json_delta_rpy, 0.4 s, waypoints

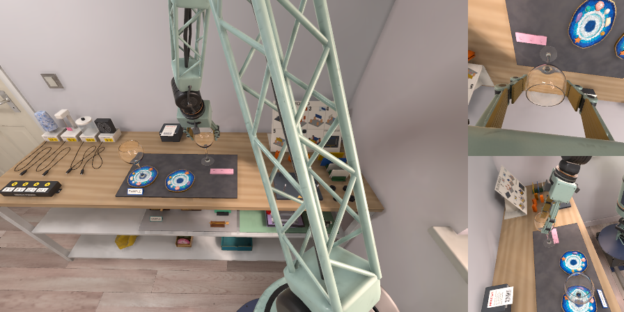R 799 -52 224, 42 -24 -87, 49 87 -1, 101. Base. Camera 54 171 784, 66 -34 -67, -46 -89 0

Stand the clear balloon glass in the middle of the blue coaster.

{"arm": {"position": {"x": -24.6, "y": 130.2, "z": -3.0}, "rotation": {"roll": 0.5, "pitch": 0.5, "yaw": 9.7}, "grip": 0.56}}
